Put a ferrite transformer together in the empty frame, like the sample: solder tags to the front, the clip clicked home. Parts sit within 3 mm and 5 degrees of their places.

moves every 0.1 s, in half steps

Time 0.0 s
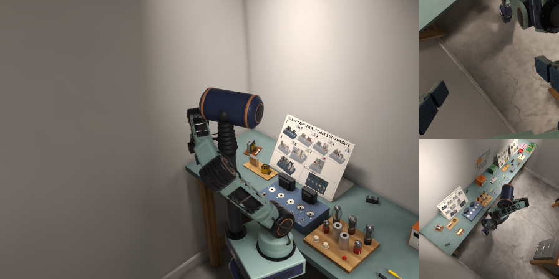C534 R462771593500600501534501406138e481706507

R500500500500500500495
R492484502506500494500
R480460502516500484492
R471434502523500476500
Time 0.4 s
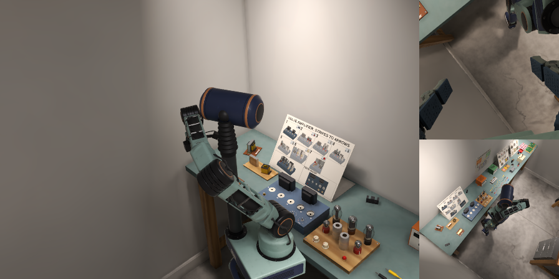C534 R459765594508599509534506406128e478708505

R469414506527500475495
R474402510530498476500
R478394510531498478495
R482392508532498480500
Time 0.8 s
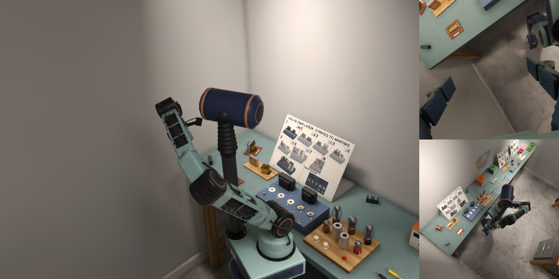C534 R453743595524592531537521410119e472714501

R484390509533496481495
R487386510533496481500
R493386511533494481495
R496390514534494483500
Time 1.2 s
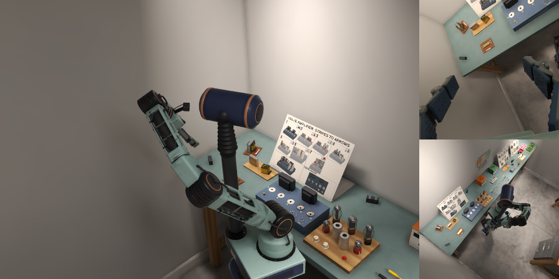C534 R451719597534577553545537418109e469716501

R500388512535494485495
R501386513535492485500
R502384512534490483495
R506384510532490484500
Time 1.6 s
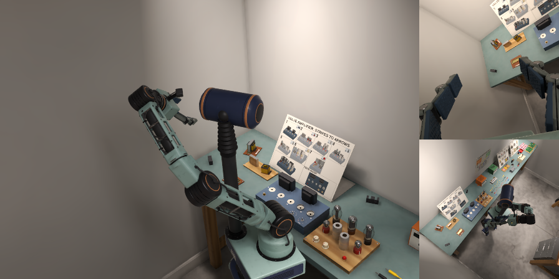C534 R451694599538557573554550432100e468716503

R510386510533490486495
R514388508532492487500
R516386505530490488495
R524388502527490487500
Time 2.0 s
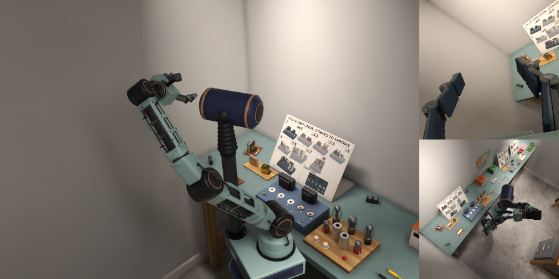C534 R454670599537536586563558449090e470714505

R536390495525490488495
R545396490523490492500
R554400486519492494495
R564410480515492494500e548472487
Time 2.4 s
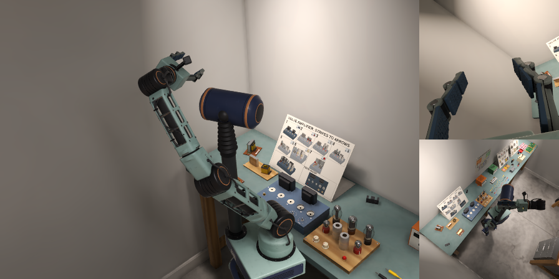C534 R464647596533520592570560462080e476709504

R576422475511494496500e553472479
R586436474509496500500
R595448473504498502500
R603468474496500505500
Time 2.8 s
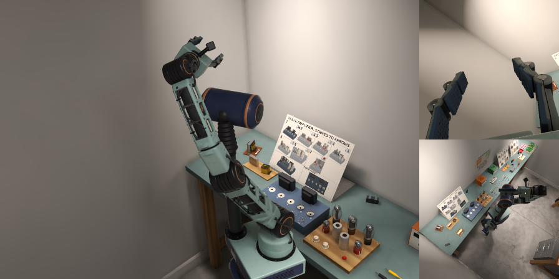C534 R484634590530517594571562467080e488703500

R606486476491504508500
R607502478487508510500
R605516477485510511500
R605528477482512513500
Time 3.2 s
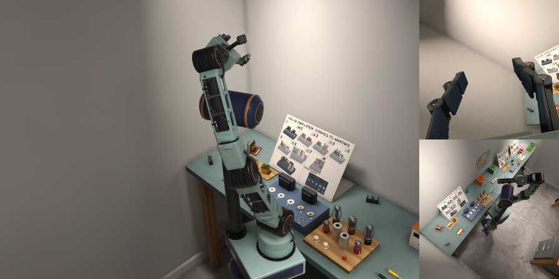C534 R507636585532529590564563457080e499699498

R605536479478514515500
R602542481478514515500
R599548480476516514500
R595552476475518512500
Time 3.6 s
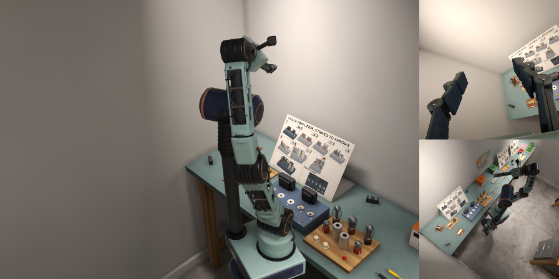C534 R529645581537547580552561441080e506697499

R596558478475518512500
R593564477475518512500e521496500
R590566476474518510500
R585570475474520508500
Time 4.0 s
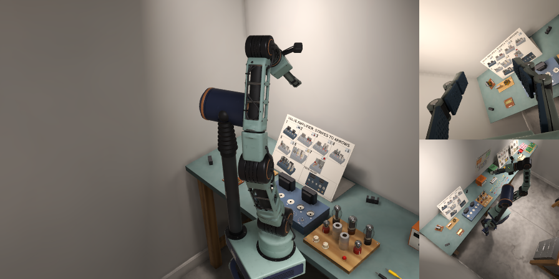C534 R550659576541564565539552424080e510696499

R578574476473520506500
R577576474473518506500
R577576474472516504500
R576578473474516503500
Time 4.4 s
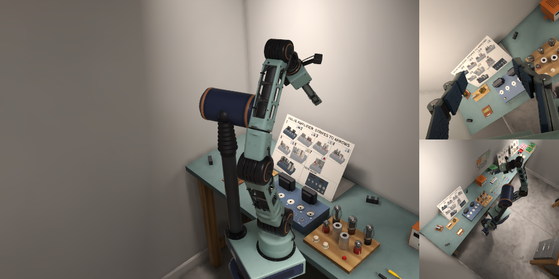C534 R567676571545577545526537411080e509697499

R574580472474516503500
R571578471477514504500e503500498
R572578473477512504500
R571578471479510503500
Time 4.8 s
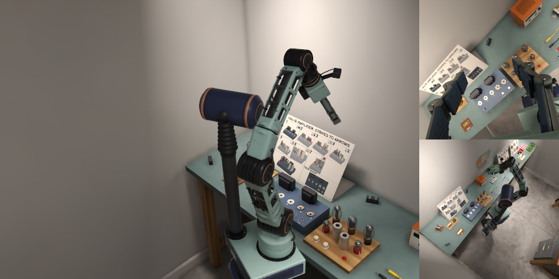C534 R583694564546585527516521404080e510697498

R568576473483508503500
R549554481489506501500
R523522492
hold
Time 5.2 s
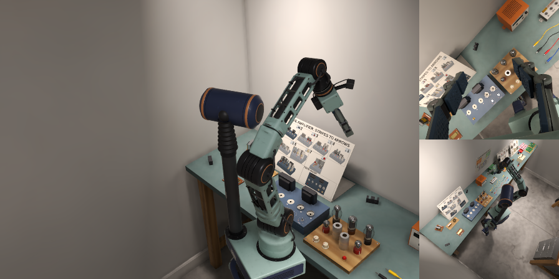C534 R592703561546587519513515402080e510696499

hold
hold
R500500500
R501504502
R511518512
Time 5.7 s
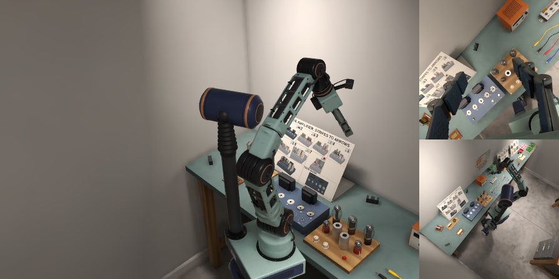C534 R591703561546587519513515402080e509697499

R524536526498498501500
R537556537498492504500
R545572546498486504500
R548576549498482504500e530490513
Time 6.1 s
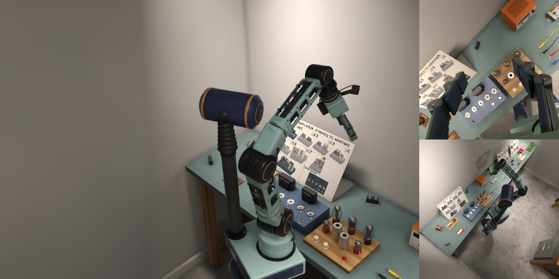C534 R599715569543588520518514403080e512695501

R549578550498480505500
R553582553497478506500
R550580552496476505500
R550580552496476505500
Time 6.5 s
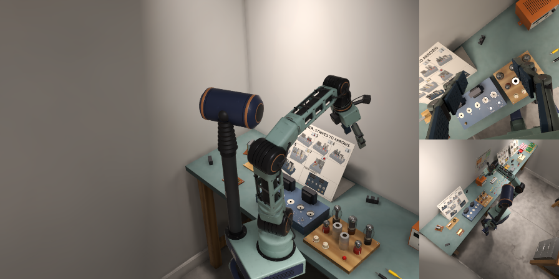C534 R610732580535590524533512406080e520692508

R552578551496476505500
R553578553495478503500
R551580554495478503500
R549578550495476503500
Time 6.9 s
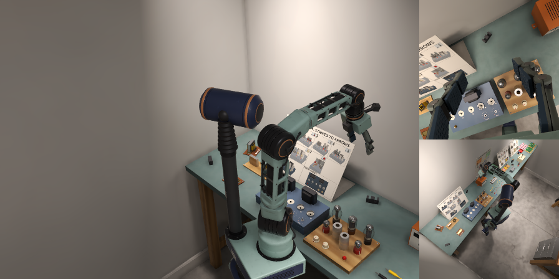C534 R621750591528593525548509413080e529690524

R551580549495476503500
R552582551495478503500
R549582550494478501500
R547586547494476501500
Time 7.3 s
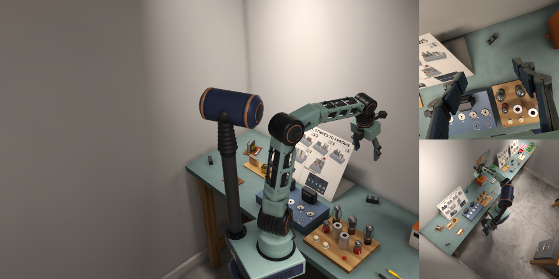C534 R632768602520595524562507422080e540692543

R546586545494476501500
R543588543494478501500
R540590542494478501500
R537592537494476501500e556544562
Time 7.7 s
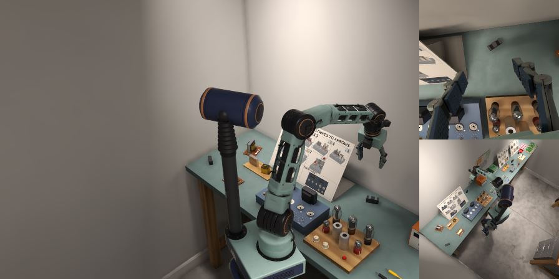C534 R641787611514596522575504434080e554700559

R535596533494476501500
R531598531495478498500
R527602528495478498500
R523600524493478499500
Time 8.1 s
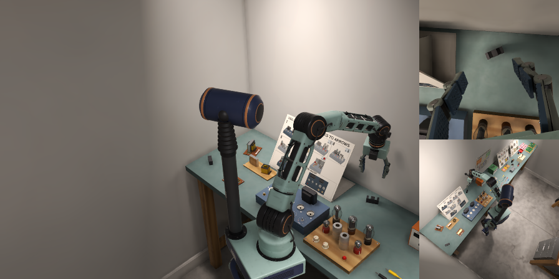C534 R648809618510598519585502448080e566711570

R517604518493478499500
R512604514496482500500
R509594508497488499500e531546526
R505572504e519534521
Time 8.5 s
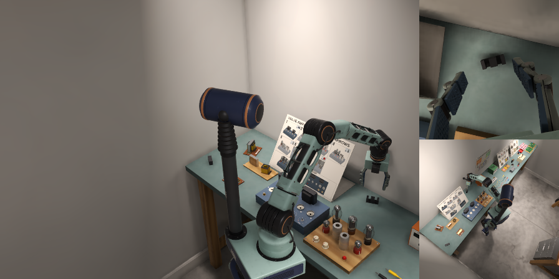C534 R651831621507599516592500460080e575722577

R501550502
R500526500
hold
hold
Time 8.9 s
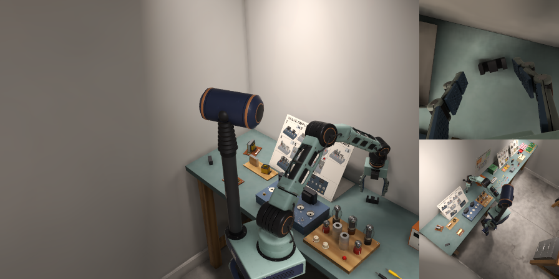C534 R652838622507598516592500460080e577725579

hold
R502510499500500500491
R502522496
R502536496502502499500
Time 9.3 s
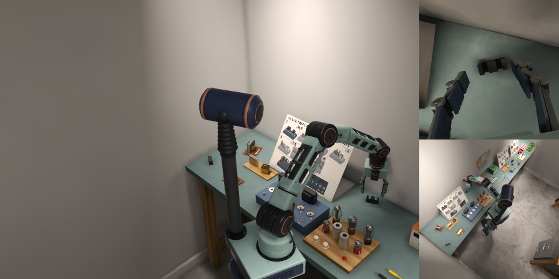C534 R652840621507598516592500460071e578726579

R502540496
R502534499
R500526500
R500514500
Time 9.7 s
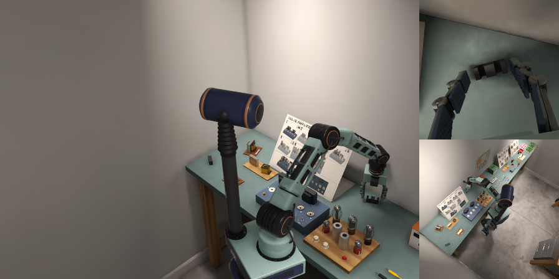C534 R652848621508598517591500459071e580729580

hold
hold
R500498500500500500477
hold
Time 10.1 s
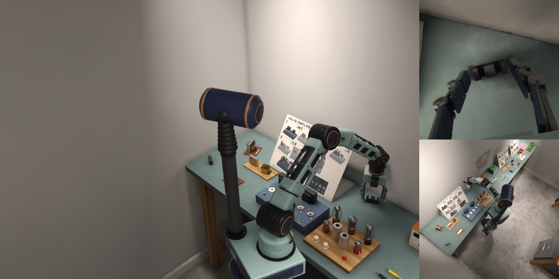C534 R652848621508598517591500459066e580729580

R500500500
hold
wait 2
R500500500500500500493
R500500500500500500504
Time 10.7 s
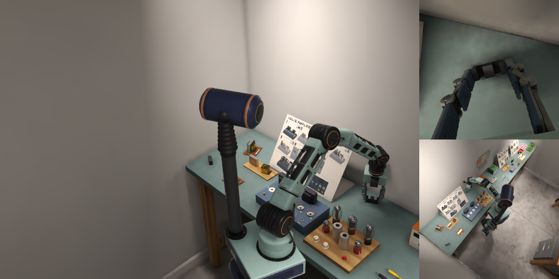C534 R652848621508598517591499459054e580729580

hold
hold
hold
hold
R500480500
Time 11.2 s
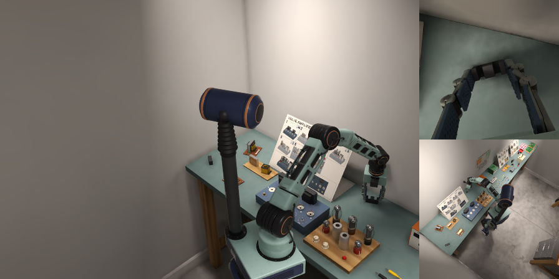C534 R652848621508598517591500459054e580729580

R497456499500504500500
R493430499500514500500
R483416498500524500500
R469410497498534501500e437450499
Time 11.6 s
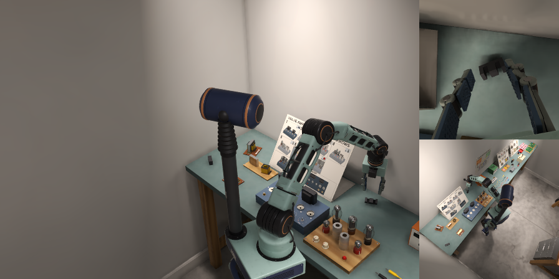C534 R650832621511598516585499447054e574721578

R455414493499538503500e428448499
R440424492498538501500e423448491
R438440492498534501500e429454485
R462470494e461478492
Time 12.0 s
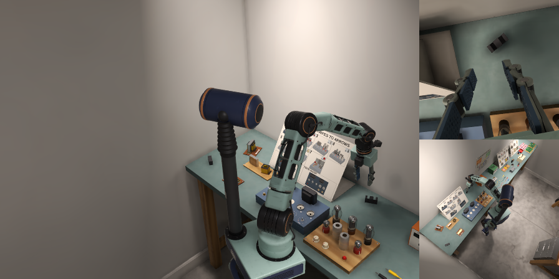C534 R637816619514598513569500427048e558710576

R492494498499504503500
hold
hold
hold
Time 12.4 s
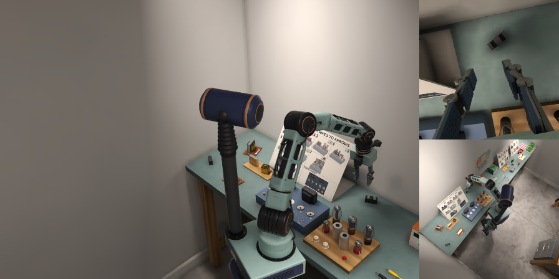C534 R637817619513598513568500427048e557710576

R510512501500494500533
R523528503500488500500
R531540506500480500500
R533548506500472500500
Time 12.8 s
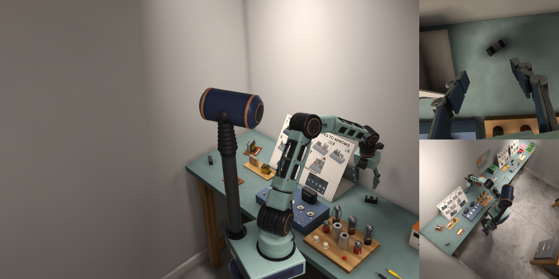C534 R642823620511598514576500435080e562713577

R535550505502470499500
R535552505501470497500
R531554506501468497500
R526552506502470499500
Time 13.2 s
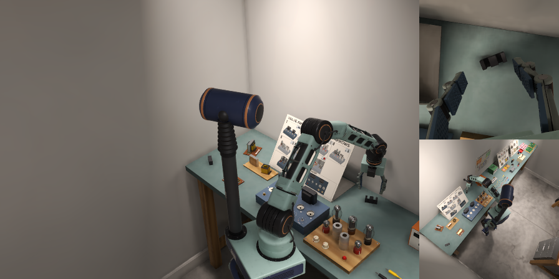C534 R649835621509598516589500455081e573721578

R517546502500480500500
R509538500500490500500
R503520501
hold
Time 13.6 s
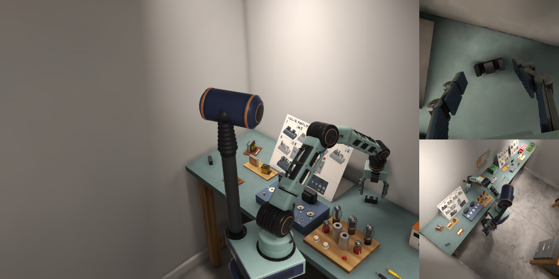C534 R651841621507598517592500461081e578726579

hold
hold
R498514501499500498491
R497528499
R497532499
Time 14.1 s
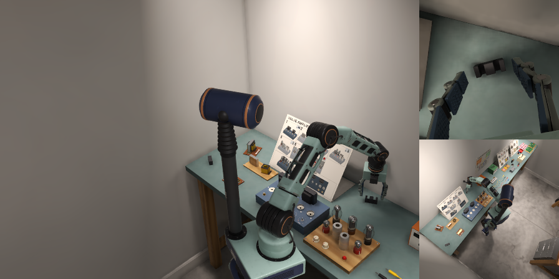C534 R651844621508598516592499461075e578727579

R502526499
R502516499
R500506500
hold
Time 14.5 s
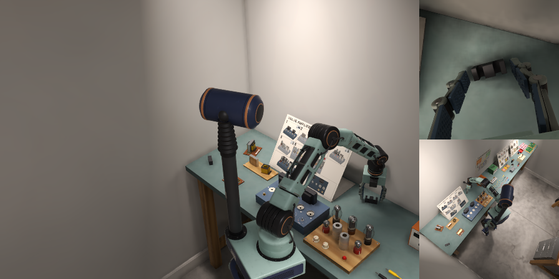C534 R651848621508598516592499461072e580729580

R500500500502500499475
hold
hold
hold
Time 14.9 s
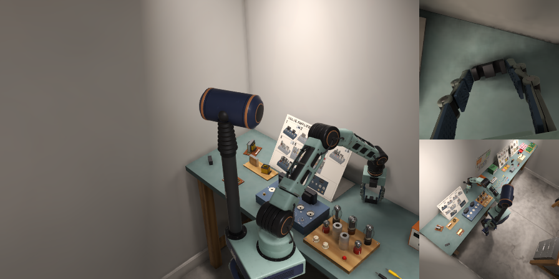C534 R651848621508598517592499461054e580728579

hold
hold
R500500500500500500492
hold
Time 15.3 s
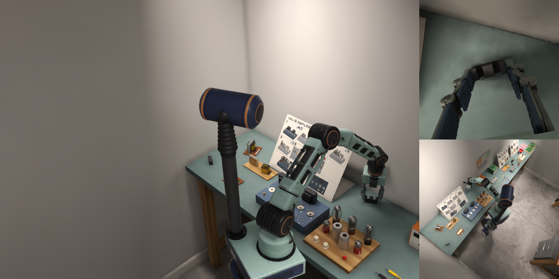C534 R651848621508598517592499461054e580728579

hold
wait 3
Re507498489
Re517496477
R500500500e521494472
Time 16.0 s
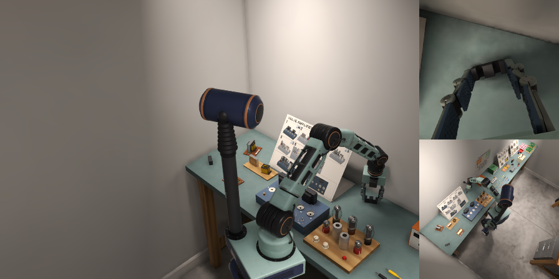C534 R651848621508598517592499461054e581728577

R498494501e518492471
R498472501e506484474
R498444501500506500500
R493418499501518502500
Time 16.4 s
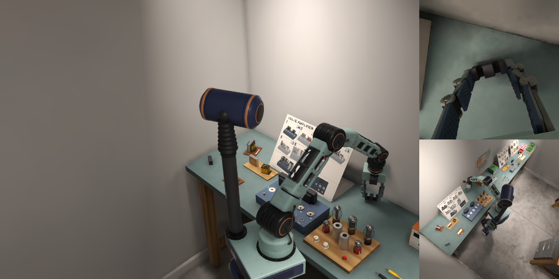C534 R651842621509598517591499460054e582724572

R485404497500528500500
R472398495498536501500
R457402497498540501500
R441414494498540501500
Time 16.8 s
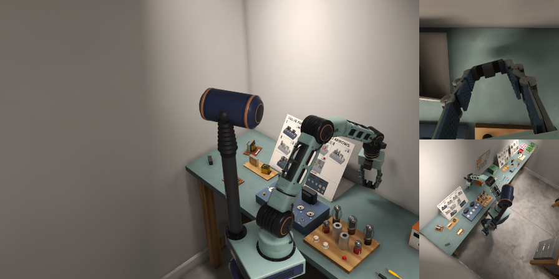C534 R645821620512598514578499438054e569712570

R427428493501538502500
R412444490501538502500
R402460489499540503500
R396474490497540502500
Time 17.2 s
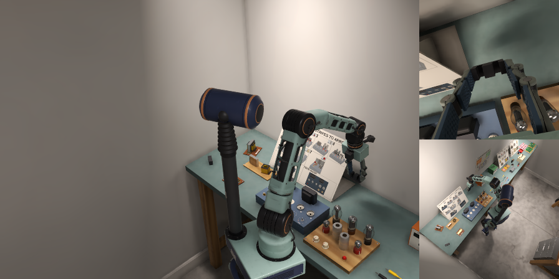C534 R626808618516598511556500417054e551701564

R396486490498540501500
R396494490498538501500
R405500490499532503500
R432510493499520503500
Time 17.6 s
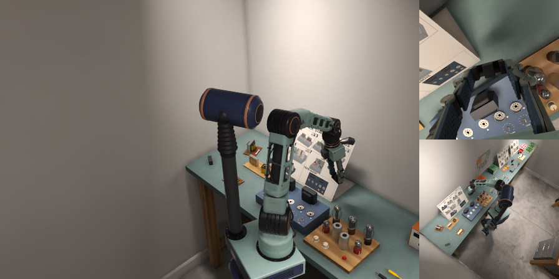C534 R604806616518598506532500405054e538695556

R456518495
R480512497499502503500
hold
hold
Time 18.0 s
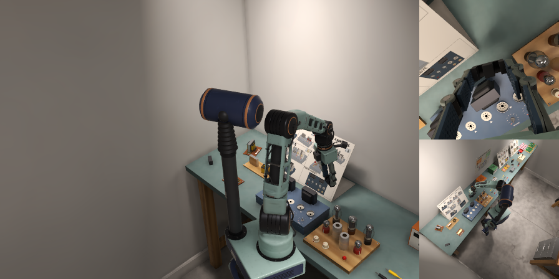C534 R598808616517598505528500404054e537695555

R501500502
hold
hold
B499501501
B498505503
